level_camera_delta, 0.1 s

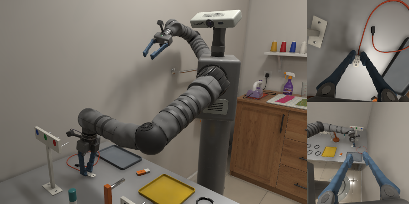R -22 95 1273, -55 58 -61, -82 -21 54, 33. L -286 571 914, -15 99 7, 46 0 89, 16. Camera 593, 0 27 96, 100 -1 0

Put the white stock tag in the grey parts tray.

R497504495501501499500 L510480509500485503484
